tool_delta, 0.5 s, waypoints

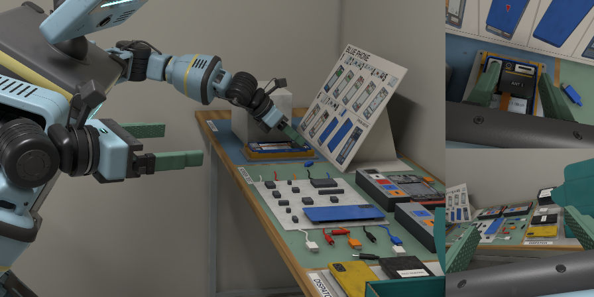R -63 288 997, 87 7 50, 49 8 -87, 110. L 209 536 1930, 74 66 14, 18 0 -98, 51. Base. Camera 585, 0 28 96, 100 -1 0

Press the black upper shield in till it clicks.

L498500502500500500467 B500500500
